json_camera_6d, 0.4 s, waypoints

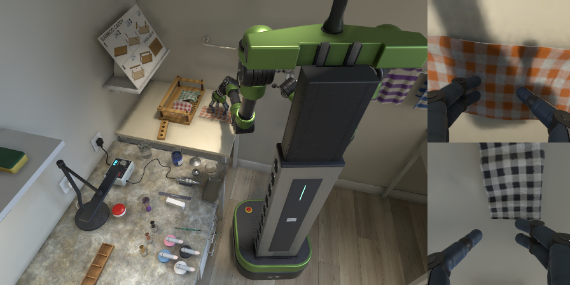R 424 -359 1614, 24 -63 74, 3 -76 -65, 45, tips 0 -32 145, 12 31 147, -12 30 147. L 34 -197 1825, 2 69 73, -97 -16 18, 49, tips 0 34 146, 12 -33 147, -12 -33 147. Base. Camera 1219, 0 -68 -73
{"right": {"position": [0.424, -0.359, 1.614], "rotation": [-0.969, -0.179, 0.168, 0.026, -0.757, -0.653], "gripper": 0.045, "thumb": [0.000, -0.032, 0.145], "index": [0.012, 0.031, 0.147], "middle": [-0.012, 0.030, 0.147]}, "left": {"position": [0.034, -0.197, 1.825], "rotation": [-0.245, 0.710, -0.660, -0.969, -0.163, 0.184], "gripper": 0.049, "thumb": [0.000, 0.034, 0.146], "index": [0.012, -0.033, 0.147], "middle": [-0.012, -0.033, 0.147]}, "base": [0.000, 0.000, 0.000]}

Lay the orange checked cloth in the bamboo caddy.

{"right": {"position": [0.424, -0.359, 1.614], "rotation": [-0.969, -0.178, 0.169, 0.026, -0.757, -0.653], "gripper": 0.046, "thumb": [0.000, -0.031, 0.145], "index": [0.012, 0.030, 0.147], "middle": [-0.012, 0.031, 0.147]}, "left": {"position": [0.034, -0.191, 1.830], "rotation": [-0.245, 0.710, -0.660, -0.969, -0.163, 0.184], "gripper": 0.049, "thumb": [0.000, 0.033, 0.146], "index": [0.012, -0.033, 0.147], "middle": [-0.012, -0.033, 0.147]}, "base": [0.000, 0.000, 0.000]}
